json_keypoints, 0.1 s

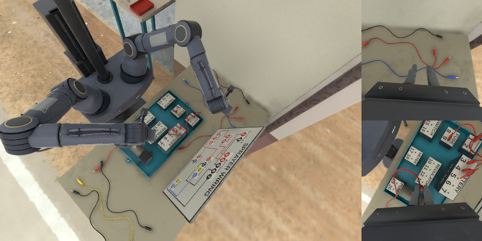R 430 -86 156, -18 23 -95, 80 60 -1, 10. L 594 324 109, 0 58 -81, 100 -1 0, 26. Base. Camera 689 -186 946, -22 31 -93, 73 68 5
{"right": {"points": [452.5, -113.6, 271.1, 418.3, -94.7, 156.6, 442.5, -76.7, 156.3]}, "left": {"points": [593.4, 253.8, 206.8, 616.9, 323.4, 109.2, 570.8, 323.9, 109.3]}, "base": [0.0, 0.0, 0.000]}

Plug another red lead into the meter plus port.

{"right": {"points": [418.7, -91.2, 267.8, 383.6, -52.6, 159.3, 400.9, -42.5, 159.2]}, "left": {"points": [600.4, 265.8, 189.8, 624.8, 344.6, 99.6, 578.7, 345.5, 99.7]}, "base": [0.0, 0.1, 0.000]}
